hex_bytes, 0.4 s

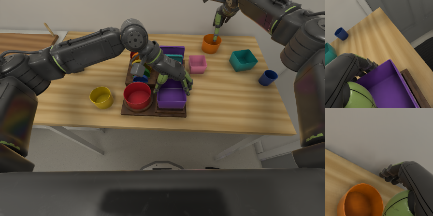R 252 409 647, 0 100 1, 20 -1 98, 96, tips 15 -12 123, 21 106 124, 4 107 125, -12 107 121, -28 104 102. L 34 415 299, 1 100 -9, -100 1 3, 96, tips 15 12 123, 21 -105 124, 4 -102 125, -12 -103 121, -28 -96 106. Base. Head -1 61. Camera 508, 0 87 49, 100 0 0

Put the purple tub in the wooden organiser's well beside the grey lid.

8008008008008008000008008008008008008008008008008008008008008008007EF8108367FC7E981D1A8800800800800800800800800800800800800800800800800800800800800
